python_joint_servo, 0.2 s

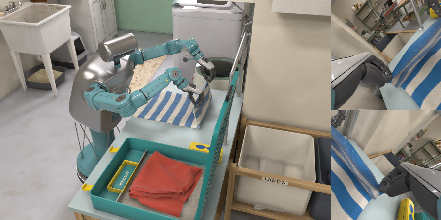R joints 130 32 -84 85 75 -75 44, 706 -132 947, 10 2 -99, 97 20 10, 0, tips 17 39 124, 22 54 126, 8 50 125. L joints 124 32 -75 85 70 -80 41, 707 137 946, 9 -2 -100, -97 20 -10, 0, tips 18 -43 122, 23 -58 126, 5 -52 123. Torso joints 69. Base. Camera 1031 -1495 1893, -28 77 -57, 95 32 -4
right.servo_j([2.270, 0.561, -1.462, 1.485, 1.304, -1.302, 0.761])
right.gripper.move(0.000)
right.move_thumb(0.017, 0.039, 0.124)
right.move_index(0.022, 0.054, 0.126)
right.move_middle(0.008, 0.050, 0.125)
left.servo_j([2.167, 0.550, -1.305, 1.481, 1.215, -1.396, 0.720])
left.gripper.move(0.000)
left.move_thumb(0.018, -0.043, 0.122)
left.move_index(0.023, -0.058, 0.126)
left.move_middle(0.005, -0.052, 0.123)
torso.move(0.069)
base.move(0.000, 0.000, 0.000)

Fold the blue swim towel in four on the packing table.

right.servo_j([2.269, 0.562, -1.463, 1.486, 1.302, -1.302, 0.763])
right.move_thumb(0.020, 0.074, 0.106)
right.move_index(0.019, 0.028, 0.113)
right.move_middle(0.005, 0.038, 0.119)
left.servo_j([2.166, 0.552, -1.305, 1.483, 1.214, -1.395, 0.721])
left.move_thumb(0.020, -0.071, 0.107)
left.move_index(0.019, -0.034, 0.114)
left.move_middle(0.005, -0.045, 0.119)
base.move(-0.051, 0.002, 0.000)
